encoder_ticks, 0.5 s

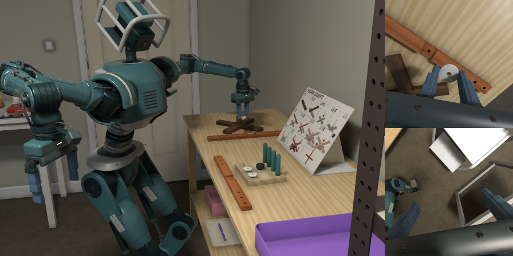R joints 45 123 -53 84 113 -89 -31, 196 -670 275, 0 0 -100, 0 -100 0, 110. L joints 71 95 -78 105 90 -82 -28, 341 508 124, 1 0 -100, -62 -79 0, 33. Torso joints 367. Base. Camera 781 -1296 659, -35 89 -31, 93 36 -3
2558,3445,1440,3005,3332,1036,1692,110,2854,3132,1162,3240,3072,1112,1725,33,367,0,0,2048

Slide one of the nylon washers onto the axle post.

2558,3446,1442,3004,3332,1035,1692,110,2886,3168,1148,2954,3106,1083,1672,27,367,0,0,2048
